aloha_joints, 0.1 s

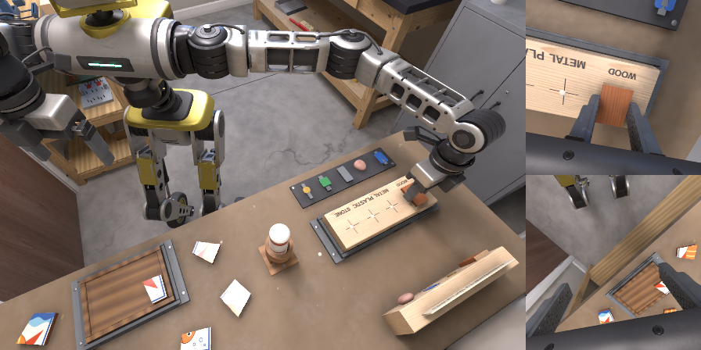R joints 119 10 -86 94 -61 96 -93, 340 31 243, 0 0 -100, 0 100 0, 110. L joints 89 96 -87 58 89 -92 -7, 252 713 65, 0 -1 -100, -52 85 -1, 35. Torso joints 392. Base. Camera 591 395 613, -54 -7 -84, -10 99 -1
[1.555, 1.679, -1.526, 1.011, 1.562, -1.600, -0.117, 0.32, 2.074, 0.169, -1.497, 1.645, -1.061, 1.681, -1.618, 1.00, 0.392, 0.000, 0.000, 0.000]

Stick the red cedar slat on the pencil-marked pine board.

[1.545, 1.678, -1.539, 1.008, 1.575, -1.581, -0.119, 0.00, 2.074, 0.168, -1.497, 1.644, -1.061, 1.681, -1.619, 1.00, 0.392, 0.000, 0.000, 0.000]
